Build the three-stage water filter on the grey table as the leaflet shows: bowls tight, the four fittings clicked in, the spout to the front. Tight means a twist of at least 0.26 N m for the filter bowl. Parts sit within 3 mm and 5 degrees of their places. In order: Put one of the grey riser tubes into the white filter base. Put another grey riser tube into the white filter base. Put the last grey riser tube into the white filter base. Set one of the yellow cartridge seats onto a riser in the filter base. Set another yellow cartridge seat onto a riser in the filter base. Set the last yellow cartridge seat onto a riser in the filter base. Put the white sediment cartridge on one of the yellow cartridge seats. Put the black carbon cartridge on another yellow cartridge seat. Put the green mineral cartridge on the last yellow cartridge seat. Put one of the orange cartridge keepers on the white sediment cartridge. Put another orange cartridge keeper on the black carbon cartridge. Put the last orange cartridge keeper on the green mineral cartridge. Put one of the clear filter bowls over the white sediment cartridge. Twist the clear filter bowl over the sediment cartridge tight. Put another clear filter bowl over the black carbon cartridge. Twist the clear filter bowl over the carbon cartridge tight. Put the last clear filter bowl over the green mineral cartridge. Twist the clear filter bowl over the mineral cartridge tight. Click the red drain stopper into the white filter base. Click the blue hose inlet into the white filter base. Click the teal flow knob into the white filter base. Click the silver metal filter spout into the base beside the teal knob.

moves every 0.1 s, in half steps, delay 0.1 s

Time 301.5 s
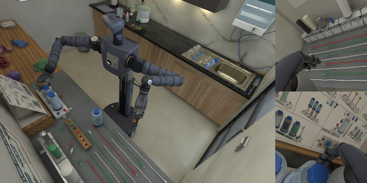C548 R329752479500600499409500459042t507517624i525574625m507576626r490543556l478541551e347695571 L521715405500600500526500597096t515512623i521394624m504394625r487393622l472396602e597691463

R502460498t503492500i500507500m500507500r500499502l500499501
R508450492500498500500t504489501i499511500m500512500r500497503l501497503
R518452486502492500500t505492501i499508500m500508500r500498506l501498505
R536468472502484500500r500499504
R554490458500478500500t503500500r500500503
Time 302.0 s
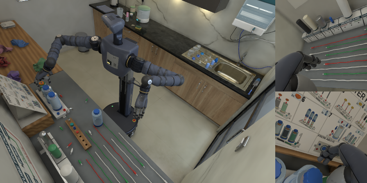C548 R332741477500600500410500456064t513507625i524586625m507587626r490540560l479539555e347693568 L521715405500600500526500597096t515512623i521394624m504394625r487393622l472396602e597691463

R568500446500472500500r500500502l500501503e496502458
R580504442500468500500r500500502e496498454
R586504440500468500500r500500502l500500502
R588506442500468500500r500500502l500500501
R590506446500466500500r500500502
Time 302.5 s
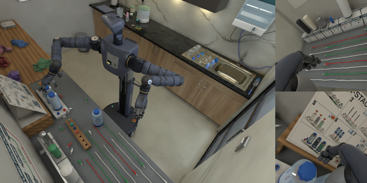C548 R355742460500600500428500431064t515507624i524586625m507587626r490540564l478539558e346694554 L521715405500600500526500597096t515512623i521394624m504394625r487393622l472396602e597691463

R590506448500466500500r500500502l501500501
R590506448500466498500e508506440
R592506450500468498500e510500438
R594504454500468500500
R596504456498466500500
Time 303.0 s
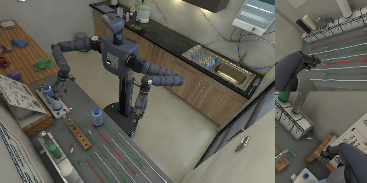C548 R378743447500600500451500413064t515507624i524586625m507587626r490540566l479539559e349696537 L521715405500600500526500597096t515512623i521394624m504394625r487393622l472396602e597691463

R596504458498466500500
R596504462500468498500
R596506464500468498500e526504438
R598506464500466500500e530500436
R600504466500466500500e534502436
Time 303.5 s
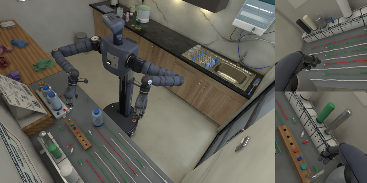C548 R408745436500600500484500401064t515507624i524586625m507587626r490540566l479539559e356698519 L521715405500600500526500597096t515512623i521394624m504394625r487393622l472396602e597691463

R600504470500468500500
R598504474498468500500
R596506476498468498500
R586508482500472498500
R570512486500476500500
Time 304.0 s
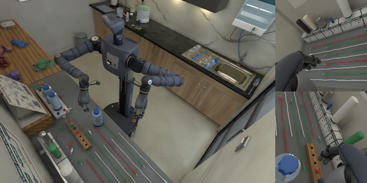C548 R432746429500600500512500401064t515507624i524586625m507587626r490540566l479539559e368700503 L521715405500600500526500597096t515512623i521394624m504394625r487393622l472396602e597691462

R548522490500484500500e524506476
R528530494500490500500
R512522498
hold
hold
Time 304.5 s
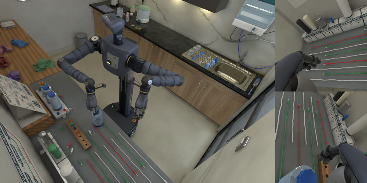C548 R442752427499600501523501403064t515507624i524586625m507587626r490540566l479539559e372702500 L521715405500600500526500597096t515512623i521394624m504394625r487393622l472396602e597691463

hold
hold
hold
R502510508
R504522514
R504528512498498498500
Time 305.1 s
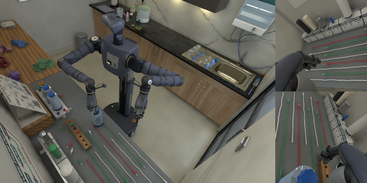C548 R443753428500600500523501403064t515507624i524586625m507587626r490540566l479539559e372704500 L521715405500600500526500597096t515512623i521394624m504394625r487393622l472396602e597691463

R502528506
R500528502
R500528502
R500516500
hold
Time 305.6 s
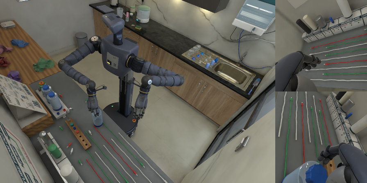C548 R443761429500600500524500403064t515507624i524586625m507587626r490540566l479539559e372708502 L521715405500600500526500597096t515512623i521394624m504394625r487393622l472396602e597691463

hold
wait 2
Rt500504500i499495500m499495500
R502500502
Rt500504500i500495500m500495500
Rt500504500i500495500m500495500
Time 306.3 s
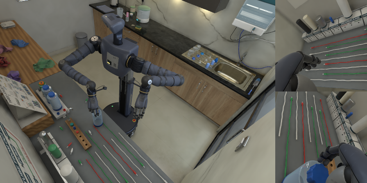C548 R443761429500600500524500403055t515511625i524580625m506582626r490540566l479539559e372708502 L521715405500600500526500597096t515512623i521394624m504394625r487393622l472396602e597691463

Rt500504500i500495500m500495500
Rt500504500i500495500m500494500
Rt500504500i500495500m500494500
Rt500504500i500495500m500494500
Rt500504500i500495500m500497500
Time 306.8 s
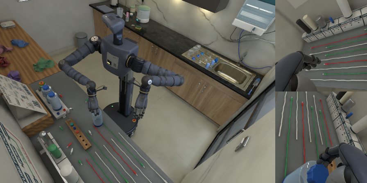C548 R443761429500600500524499403043t515515625i524573626m506574626r490540566l479539559e372708502 L521715405500600500526500597096t515512623i521394624m504394625r487393622l472396602e597691463

Ri500498500m500498499
Rt501514498i499495499m500494498r500500498l500500498
Rt502522496i499491498m500490497r500500497
R498490500t502524494i499489497m500489496l500500497
R498468500t502524494i499487497m500486496r500500497
R490440502r500500497l501500498
R474416506r500500497l501501498e476448508
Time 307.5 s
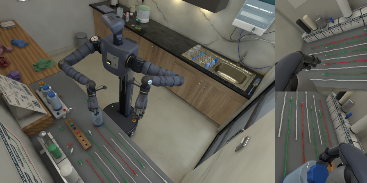C548 R443756429501600500524500403040t515518624i524572625m507573625r490540562l479540556e371705502 L521715405500600500526500597096t515512623i521394624m504394625r487393622l472396602e597691463

R458408510r500500497l500501498e468438518
R444410512
R438414514r500501497l500500498
R436416516
R436416518i498491498l500501498
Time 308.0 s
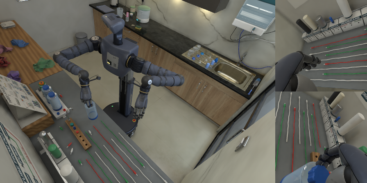C548 R429732432500600499524499403038t516518624i524570625m507573626r491541558l479540553e361691510 L521715405500600500526500597096t515512623i521394624m504394625r487393622l472396602e597691463

R436416518
R434420520r499501499l500501499
R428424522e474462550
R420436526e476470552
R412454530t501523495m499486495r500502499l500500499e474484562
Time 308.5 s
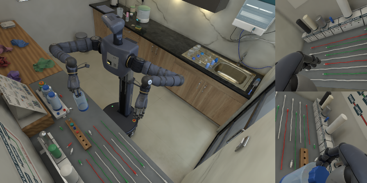C548 R408709438500600499524499403038t516518624i523569625m507573626r490542556l478542552e353681524 L521715405500600500526500597096t515512623i521394624m504394625r487393622l472396602e597691462

R406470534
R404476538
R404480542
R406480542
R406480544
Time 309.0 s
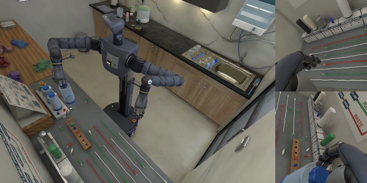C548 R381702449501600499524499403038t516518624i523569625m506573626r490543556l478542551e347682542 L521715405500600500526500597096t515512623i521394624m504394625r487393622l472396602e597691462

R408480548
R408484550t500523495e494498560
R408490552e496498558
R410494554e498502552 Le502504500
R412498556e500506546
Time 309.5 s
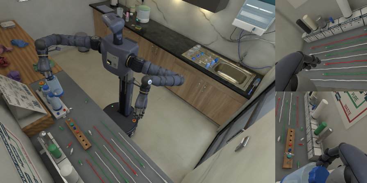C548 R356699463501600499524499403038t515518624i523569625m506573626r490543556l478542551e346682558 L521715405500600500526500597096t515512623i521394624m504394625r487393622l472396602e597690463

R414498558e502506544
R414496560e504500544
R416500564e504498538
R418498566
R420498568
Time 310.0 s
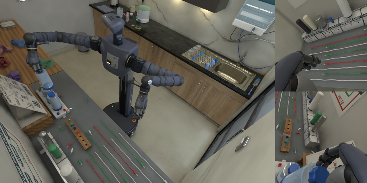C548 R332699480501600499524499403038t515518624i523569625m506573626r490543556l478542551e347683570 L521715405500600500526500597096t515512623i521394624m504394625r487393622l472396602e597691463

R420500568
R424512566
R434526562
R450538550
R470546530t499524494
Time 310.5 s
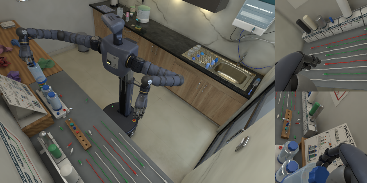C548 R312705497501600499524499403038t515518624i523569625m506573626r490543556l478542551e348685577 L521715405500600500526500597096t515512623i521394624m504394625r487393622l472396602e597691463

R486536514
R496516504
hold
hold
Rt502523495
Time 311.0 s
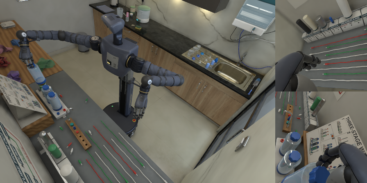C548 R310710499501600500524500403038t513518624i523569625m506574626r490543556l478542551e348687579 L521715405500600500526500597096t515512623i521394624m504394625r487393622l472396602e597691463

hold
hold
R502496500
hold
hold
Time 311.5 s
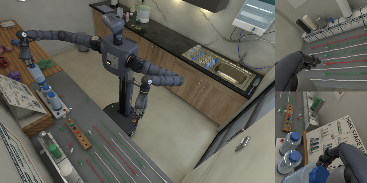C548 R310709498500600500524500403038t514518624i523569625m506574626r490543556l478542551e348686579 L521715405500600500526500597096t515512623i521394624m504394625r487393622l472396602e597691462

hold
R498500494
R496502488
R498508490
R500512494
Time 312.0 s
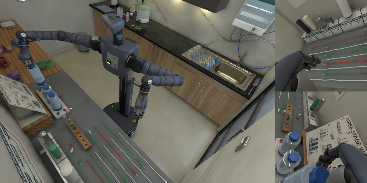C548 R310710497500600500524500403038t514518624i523569625m506574626r490543556l478542551e348687577 L521715405500600500526500597096t515512623i521394624m504394625r487393622l472396602e597691462

R502512498
R502514502
R502516502
R500520500500498500500
R500522500500492500500
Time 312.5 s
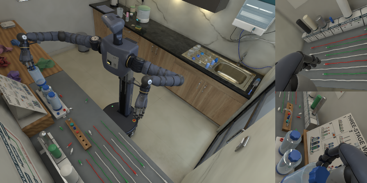C548 R310716497500600500525500403038t514518624i523569625m506574626r490543556l478542551e348688578 L521715405500600500526500597096t515512623i521394624m504394625r487393622l472396602e597691462

R502524500500484500500e498500494
R502528500500476500500
R502530500500470500500
R504532500500470500500
R504530498500470502500
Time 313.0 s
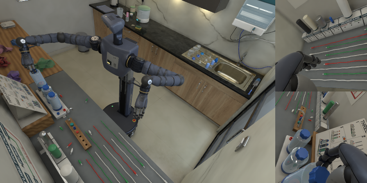C548 R311725497500600500548500412038t514518624i523569625m506574626r490543556l478542551e347690574 L521715405500600500526500597096t515512623i521394624m504394625r487393622l472396602e597691463

R502532500500468502500
R502532500500468500500t503523494m500485495
R502530500500468500500
R504532500502468500500
R504532502502470500500
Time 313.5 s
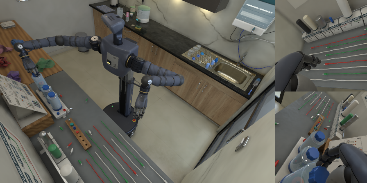C548 R311734497500600500573500431038t515518624i523569625m506573626r490543556l478542551e346693565 L521715405500600500526500597096t515512623i521394624m504394625r487393622l472396602e597691463

R502532502500470500500
R502530502500468500500
R502530500500470500500
R502528500500474500500
R502524500500478500500t500523495
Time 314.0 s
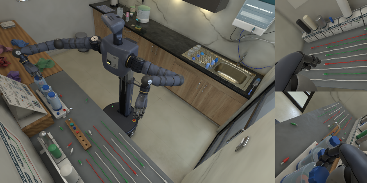C548 R311743497501600500589499454038t515519624i523569625m506573626r490543556l478542551e346696556 L521715405500600500526500597096t515512623i521394624m504394625r487393622l472396602e597691463

R502524502502488502500
R502524502502496502500
R500520502
R500516500e500498500
R500516500
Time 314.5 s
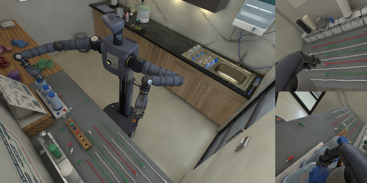C548 R312749497500600501590501457038t515518624i523569625m506573626r490543556l478542551e347697554 L521715405500600500526500597096t515512623i521394624m504394625r487393622l472396602e597691463

R500514500
R502510500
hold
hold
hold
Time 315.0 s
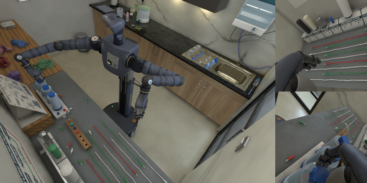C548 R312749497499600500590501457038t515518624i523569625m506573625r490543556l478542551e347698554 L521715405500600500526500597096t515512623i521394624m504394625r487393622l472396602e597691463

R494508504500500498500t500512498i500496499m500493498
R492506508t500501500i500500501m500500501
R494506506t500499500i500502500m500501500
Rt500497500i500503500m500502500
Rt500497500i500504500m500503500
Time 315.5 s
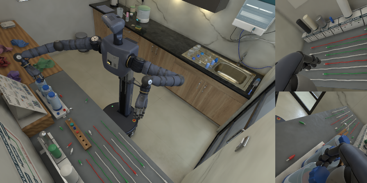C548 R311750498500600500590500457043t515515624i524572625m506576625r490543556l478542551e347698553 L521715405500600500526500597096t515512623i521394624m504394625r487393622l472396602e597691463

Rt500495500i500508500m500506500r500499502l500499501
Rt500498500i500507500r500496504l501498505
Rm500503500r500499505l500499504
Rr500499503l501498504
Rr500501504l501499504
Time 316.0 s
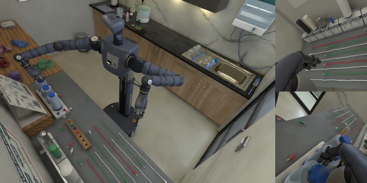C548 R311750498500600500590500457053t515513624i524580625m506581626r490541561l478539556e347698553 L521715405500600500526500597096t515512623i521394624m504394625r487393622l472396602e597691463

Rt500505500i500496500m501495500r500499506l501499505
R500500500500502500500i500495500l500500503
R500500500500506500500t500505500i500495500m500495500
R500500500500508500500t501500500i500495500m500494500
R500500500500508500500t500499500i500495500m500494500
